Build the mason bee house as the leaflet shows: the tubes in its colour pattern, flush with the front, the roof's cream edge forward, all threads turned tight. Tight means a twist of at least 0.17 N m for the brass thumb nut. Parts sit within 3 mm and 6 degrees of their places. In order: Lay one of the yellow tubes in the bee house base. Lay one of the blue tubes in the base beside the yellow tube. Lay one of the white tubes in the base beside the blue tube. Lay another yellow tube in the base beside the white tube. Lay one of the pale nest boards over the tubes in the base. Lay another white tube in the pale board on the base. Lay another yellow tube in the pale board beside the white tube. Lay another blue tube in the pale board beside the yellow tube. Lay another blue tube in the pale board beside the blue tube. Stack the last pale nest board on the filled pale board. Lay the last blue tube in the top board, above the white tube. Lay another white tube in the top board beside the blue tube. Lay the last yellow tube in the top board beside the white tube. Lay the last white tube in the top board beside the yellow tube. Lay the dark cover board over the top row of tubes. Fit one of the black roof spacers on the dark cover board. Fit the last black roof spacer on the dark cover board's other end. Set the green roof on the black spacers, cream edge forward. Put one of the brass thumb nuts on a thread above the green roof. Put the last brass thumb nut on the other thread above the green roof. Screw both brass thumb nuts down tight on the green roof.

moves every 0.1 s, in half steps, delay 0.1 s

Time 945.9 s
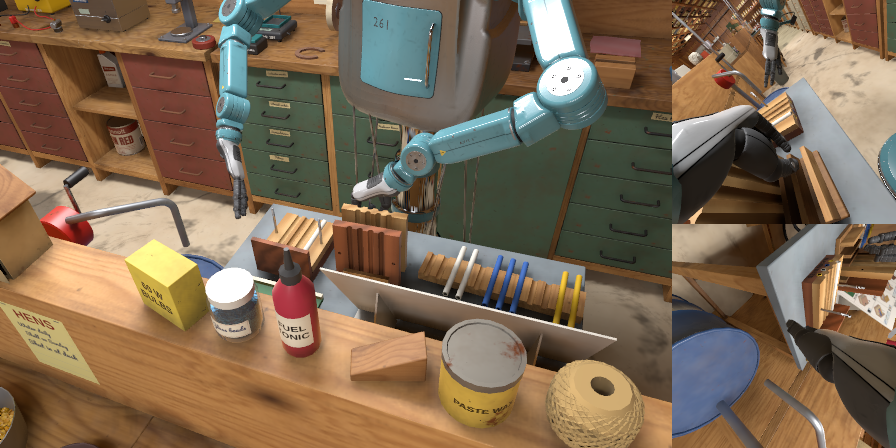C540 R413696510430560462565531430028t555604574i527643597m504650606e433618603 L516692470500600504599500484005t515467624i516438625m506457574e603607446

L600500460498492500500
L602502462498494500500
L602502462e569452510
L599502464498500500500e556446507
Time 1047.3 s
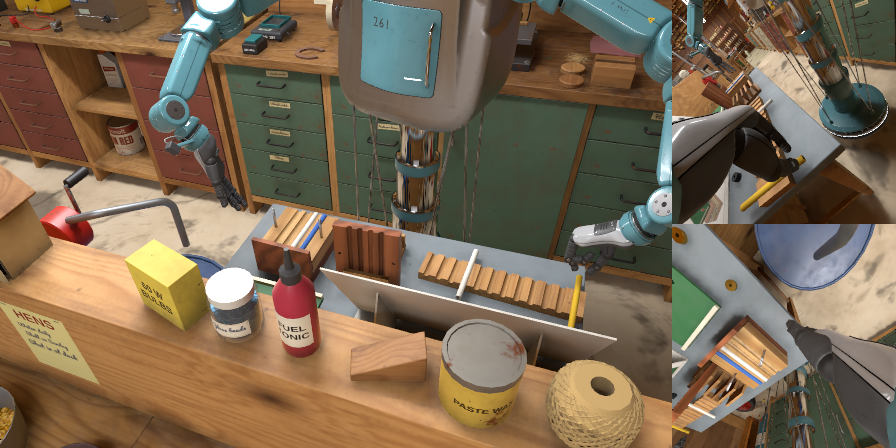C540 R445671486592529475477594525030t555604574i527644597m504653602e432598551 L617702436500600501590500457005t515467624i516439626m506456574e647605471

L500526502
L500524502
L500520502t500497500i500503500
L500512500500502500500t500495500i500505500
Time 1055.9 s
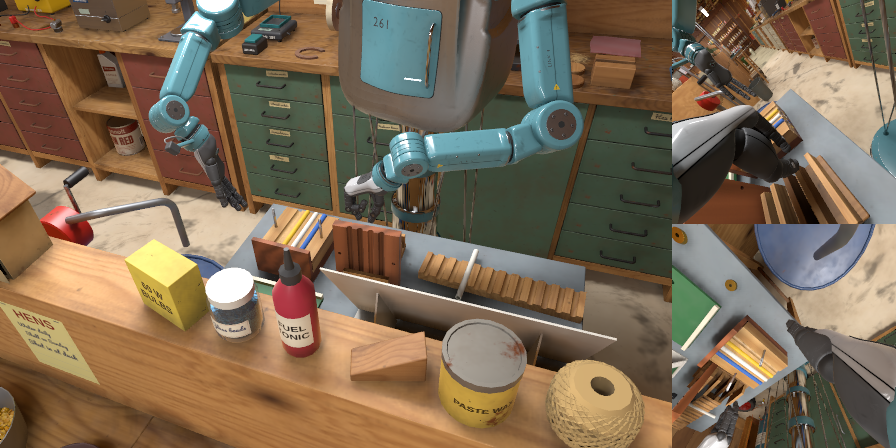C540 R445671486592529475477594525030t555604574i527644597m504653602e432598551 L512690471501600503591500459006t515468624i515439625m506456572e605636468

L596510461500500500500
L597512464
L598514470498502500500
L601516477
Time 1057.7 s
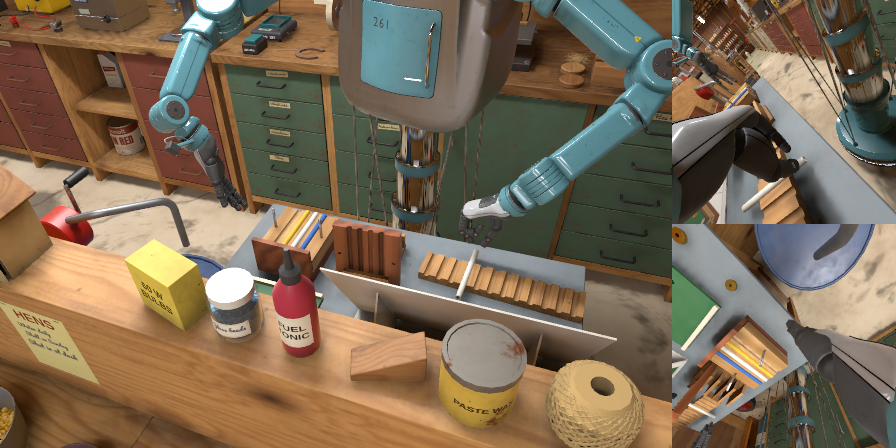C540 R445671486592529475477594525030t555604574i527644597m504653602e432598551 L568699459500600500590500456006t515468624i515439625m507456574e642613471

L502522502
L502528500
L502528500
L500524500
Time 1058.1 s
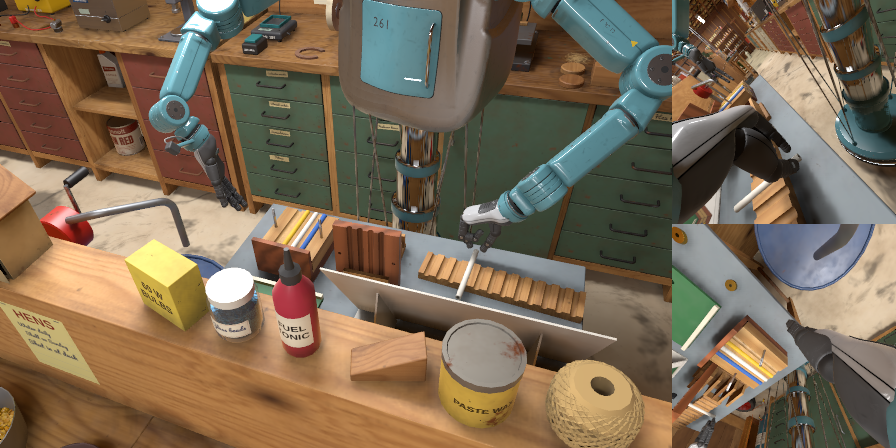C540 R445671486592529475477594525030t555604574i527644597m504653602e432598551 L568705460500600501590501456006t515468624i515439625m507456574e641617473

L500520500t500498500i500501500
L500512500500502500500t500496500i500503500
Lt500496500
Lt500496500i500503500
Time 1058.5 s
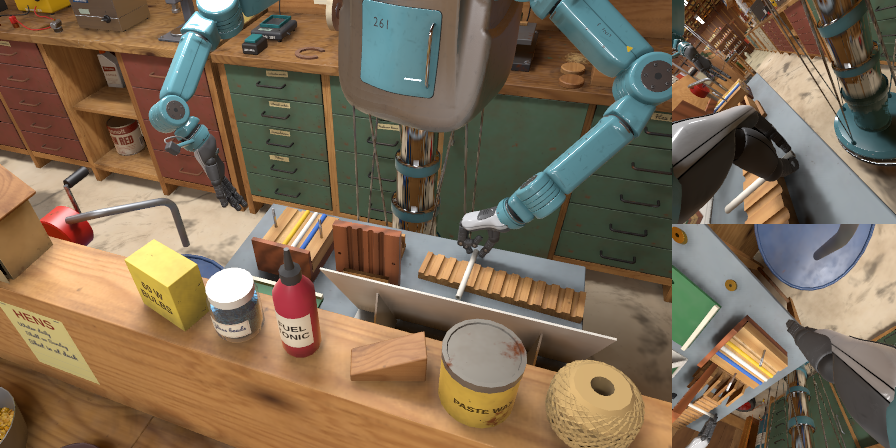C540 R445671486592529475477594525030t555604574i527644597m504653602e432598551 L568708460500600501590501456002t515466624i516440625m507456574e640619473

Lt500499500i500501500
Lt501496499i501504499m500500499
Lt501491497i502509497m500500497
L500496500t501489496i502511496
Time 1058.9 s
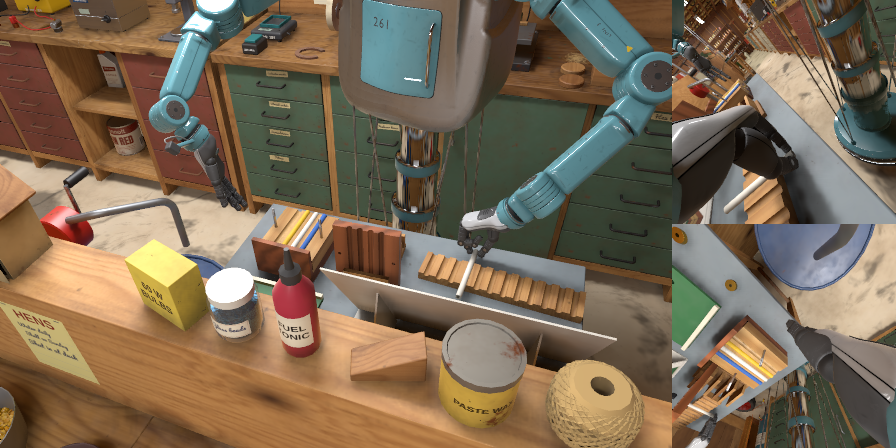C540 R445671486592529475477594525030t555604574i527644597m504653602e432598551 L568707460500600501590500456001t515464624i516441625m507456573e640619473

L500482500m500500497
L497466504t500489497i501511497m500500497
L478456521m500500497
L459454540m500500497
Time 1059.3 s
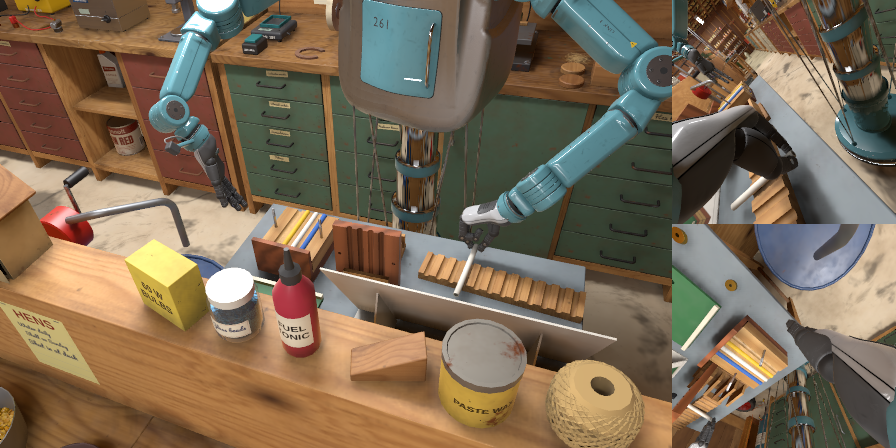C540 R445671486592529475477594525030t555604574i527644597m504653602e432598551 L566701461500600500590500456000t515464624i516442625m507456569e641616472

L442458557
L430464565500498498500t502489496i502511496m500500497
L426466569502498498500
L426466569
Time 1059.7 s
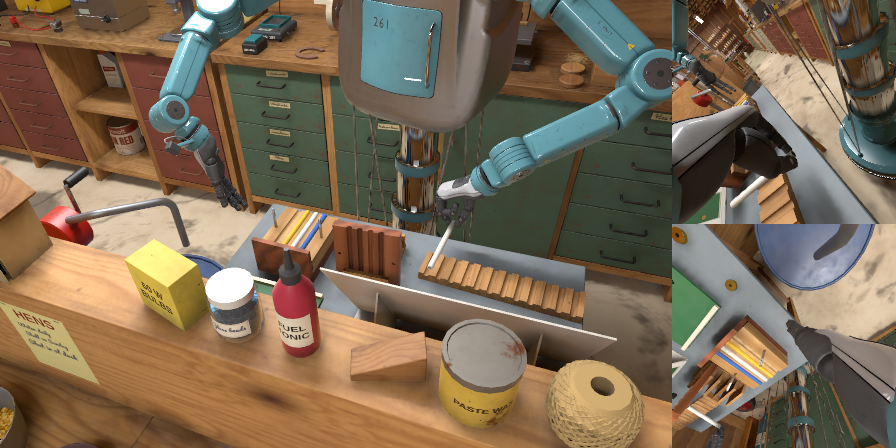C540 R445671486592529475477594525030t555604574i527644597m504653602e432598551 L552693475501600501590500456000t515464624i516442625m507456566e638620472

L422466564m500500497
L417468559502498500500
L412468552
L409468543
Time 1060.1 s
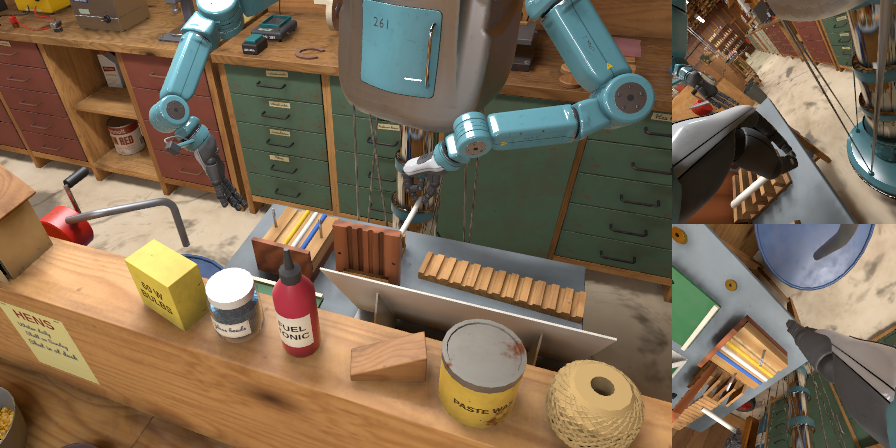C540 R445671486592529475477594525030t555604574i527644597m504653602e432598551 L535686487501600502590500457000t515464624i516442625m507456563e626632474

L405468535500498500500
L402468526
L400470516502498500500e393534506
L399472507
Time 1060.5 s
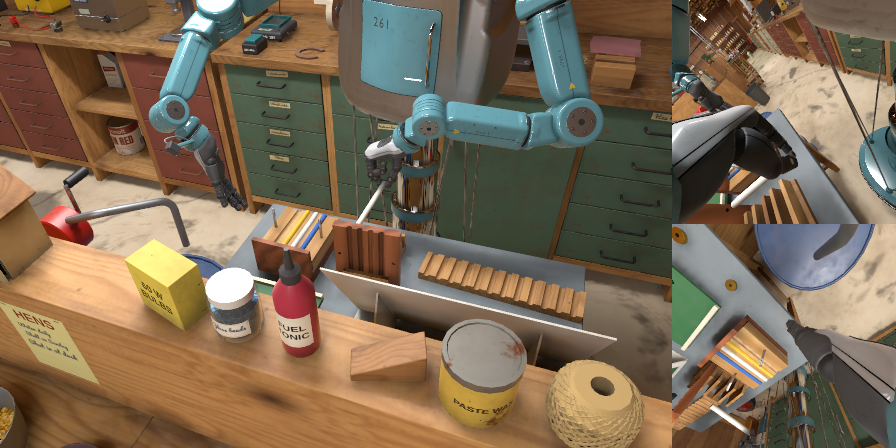C540 R445671486592529475477594525030t555604574i527644597m504653602e432598551 L514679493501600502591500458000t515464624i516442625m507456563e604641475

L396472503
L397474499
L397474497500498500500
L399478499
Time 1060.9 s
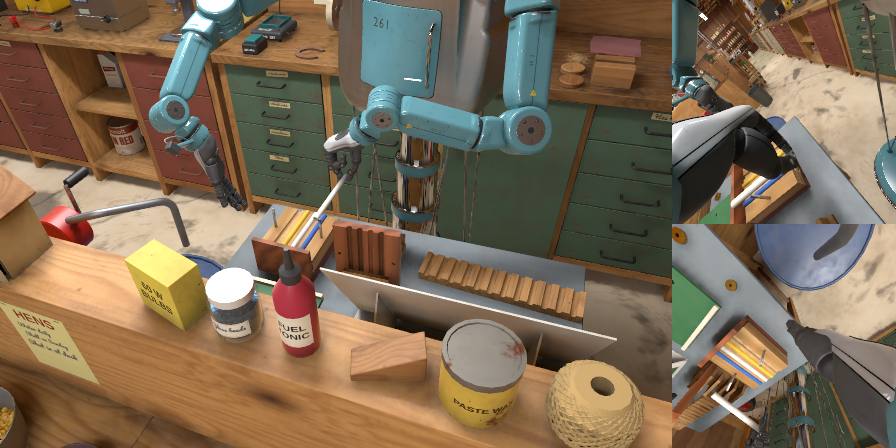C540 R445671486592529475477594525030t555604574i527644597m504653602e432598551 L492674493502600503591499459000t515464624i516442625m507456563e581641475

L399492499502498502500
L403512498
L425544497
L454566498
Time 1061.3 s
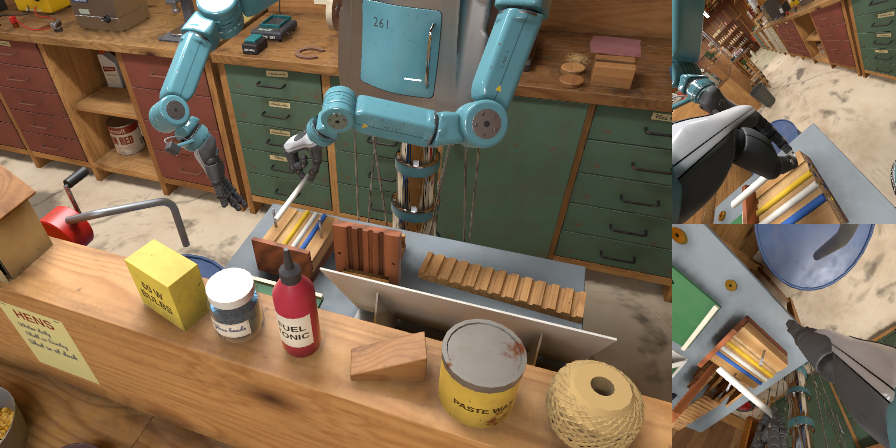C540 R445671486592529475477594525030t555604574i527644597m504653602e432598551 L472676493502600504591500459000t515464624i516442625m507456563e563637478

L480564499
L496546499
L502526500
hold
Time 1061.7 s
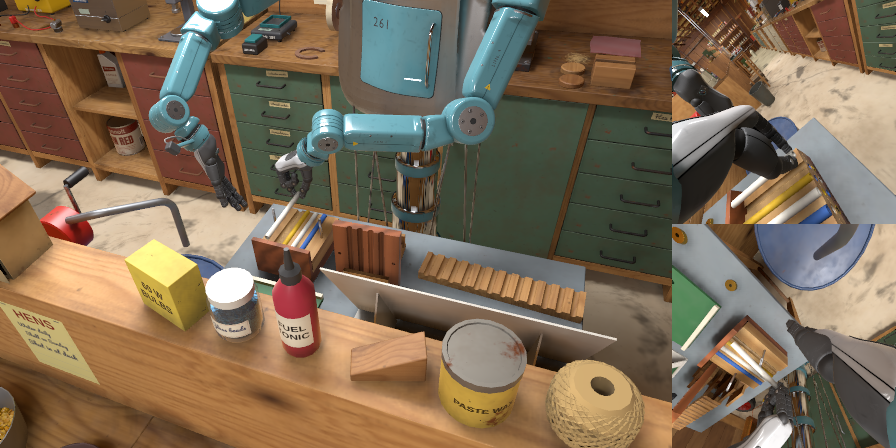C540 R445671486592529475477594525030t555604574i527644597m504653602e432598551 L469686493501600504591501459000t515464624i516442625m507456563e561638481

L500502498
hold
Lt503489497m500499500
hold
hold
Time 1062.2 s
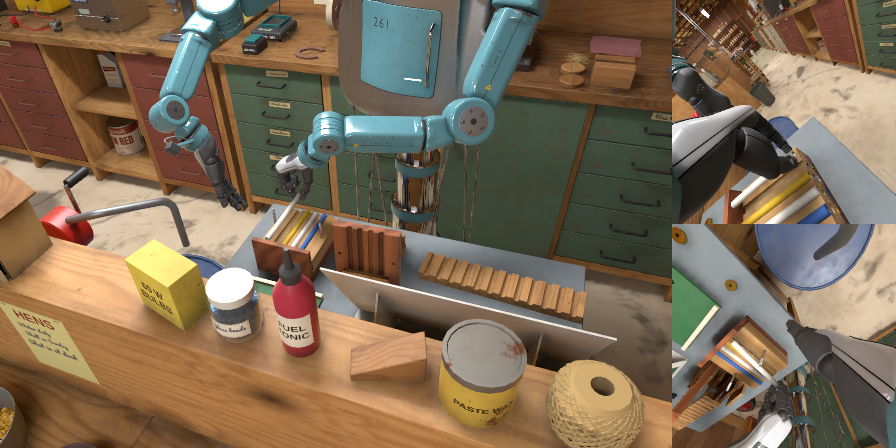C540 R445671486592529475477594525030t555604574i527644597m504653602e432598551 L469687493501600504591501460000t516464624i516442625m507456563e561638481

L499510496503498496500
L495520491507498495500
L493524491507498497500
L495524493506498499500
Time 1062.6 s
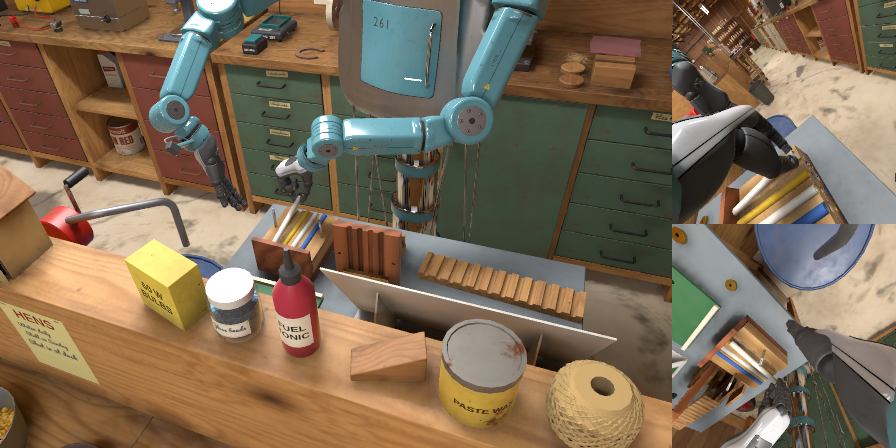C540 R445671486592529475477594525030t555604574i527644597m504653602e432598551 L469689492503600507592500460000t516464624i516442625m507455563e559637482

L499522496
L500518498
L500510500500500498500
hold
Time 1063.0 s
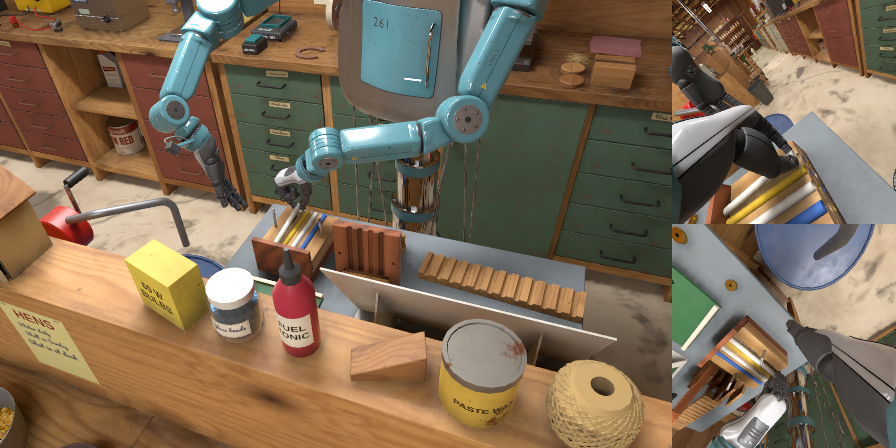C540 R445671486592529475477594525030t555604574i527644597m504653602e432598551 L468694491504600509592500461000t516464624i516442625m507455563e558637483

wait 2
Lt500495498i500505498
Lt501500500i500501500
Lt500501500i500499500
Lt500501500i500498500
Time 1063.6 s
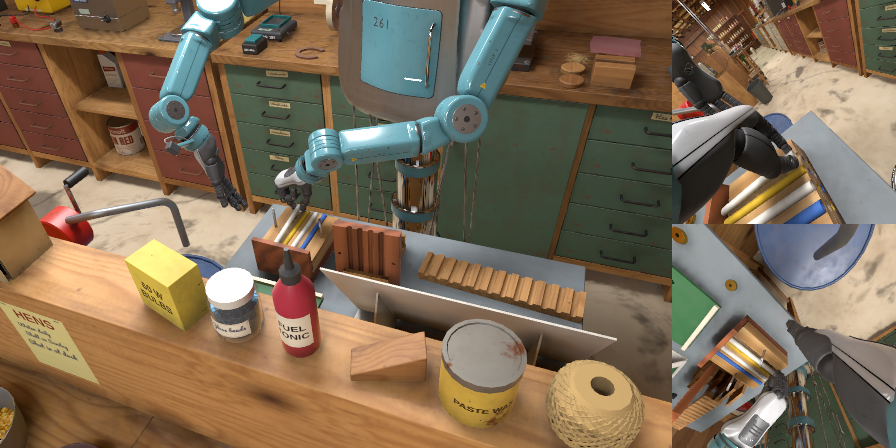C540 R445671486592529475477594525030t555604574i527644597m504653602e432598551 L468694491504599509592500461002t516465625i516441626m507455563e558637483

Lt500502500i500498500
Lt500503500i500497500
hold
Lm500500503
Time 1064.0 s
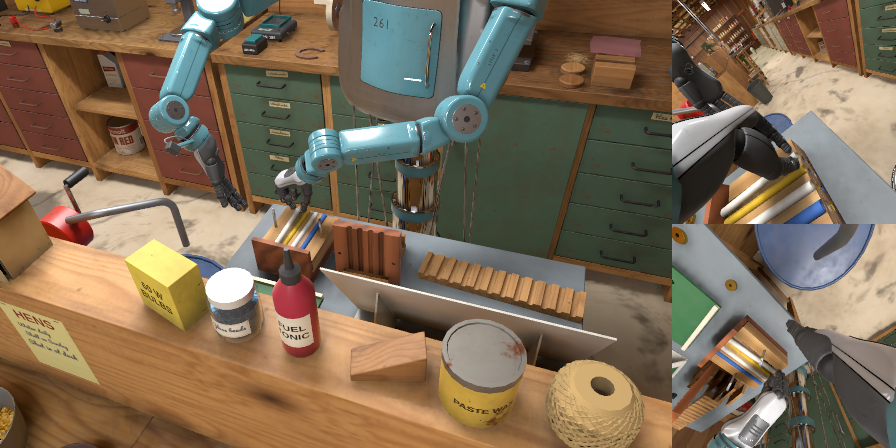C540 R445671486592529475477594525030t555604574i527644597m504653602e432598551 L468694491504599509592500461006t516467625i516439626m507455563e558637483

Lt499501500m500502507
Lm500501506
Lm500501505
hold
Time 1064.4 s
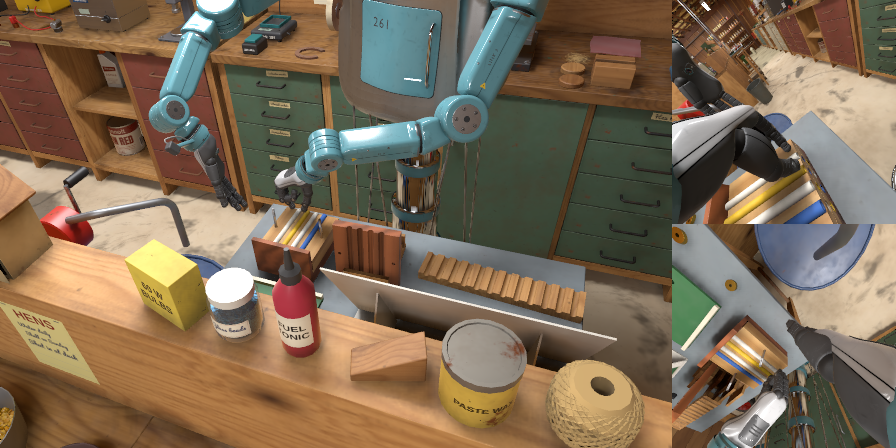C540 R445671486592529475477594525030t555604574i527644597m504653602e432598551 L468694491504599509592500461006t516468625i516438626m507457569e558637483

hold
L500488500
L500476500
L500470500m499500502
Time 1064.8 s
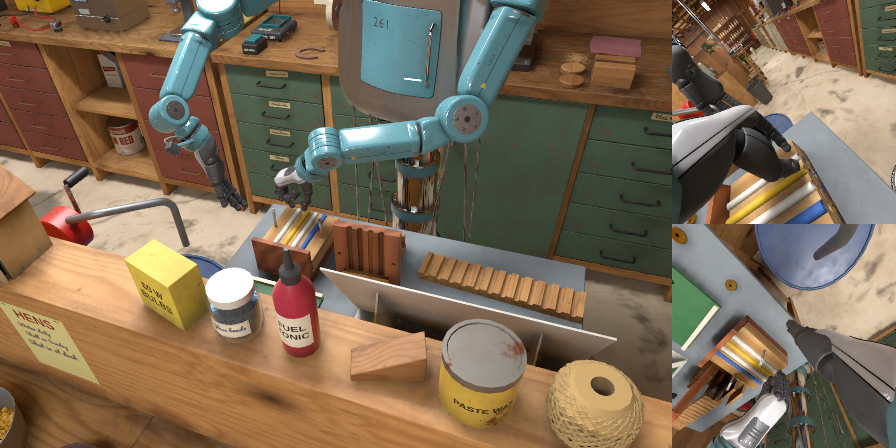C540 R445671486592529475477594525030t555604574i527644597m504653602e432598551 L468691491504599509592500461007t515469625i516438626m507457571e558637482

L500474500
L500484500m500500502
Lm500500502
hold
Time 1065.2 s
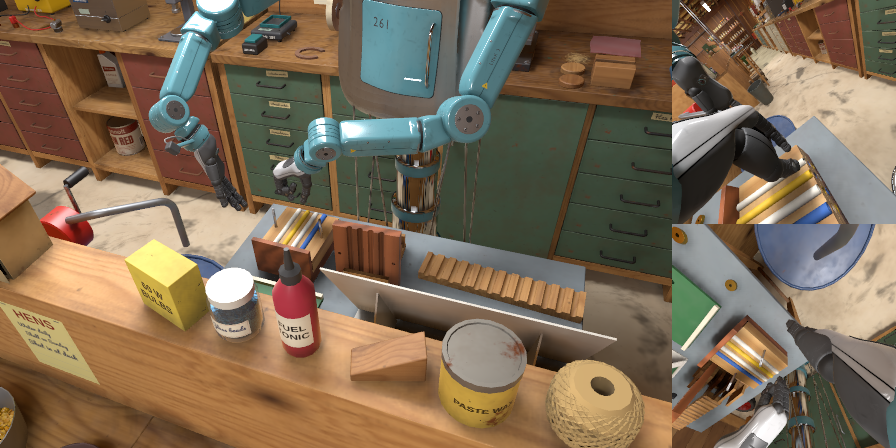C540 R445671486592529475477594525030t555604574i527644597m504653602e432598551 L468688491504599509592500461007t515469625i516438626m506457573e558637481

hold
Lt504498500i499497500m500500502
Lt527486496i499475501m499500514
Lt546468484i503445492m498472545
Lt546452468i508434480m496420545
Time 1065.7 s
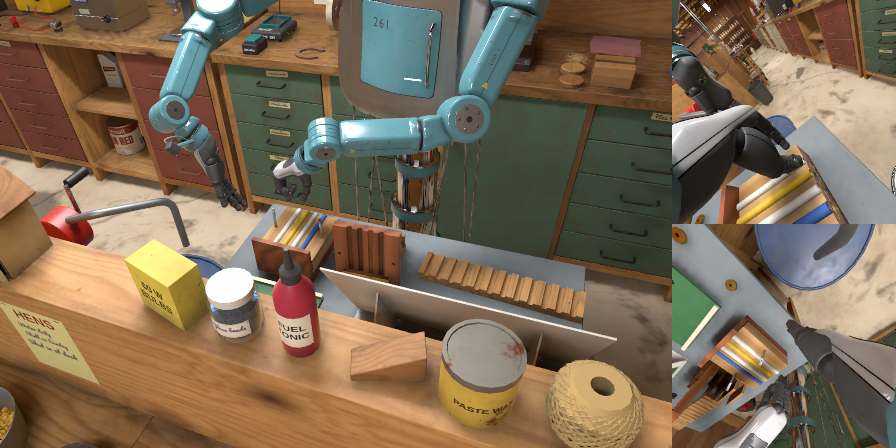C540 R445671486592529475477594525030t555604574i527644597m504653602e432598551 L468688491504599509592500461008t540458622i515414627m505456592e558637481

Lt522445457i506447474m499398517
Lt497453461i508472481m500419489
Lt489473478i505488490
Lt490489492i505493493m501488490
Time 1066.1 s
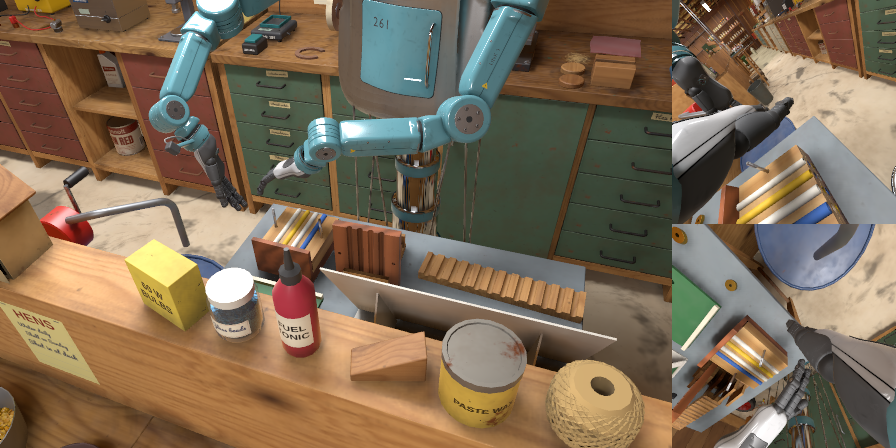C540 R445671486592529475477594525030t555604574i527644597m504653602e432598551 L468688491504599509592500461027t562399575i525361602m504354610e558637481

Lt494497500m500492492
R502492500 L502490498t497498499m500494494
R502478502498500500500 L505472497
R508472512493500503500 L519460485496500499500
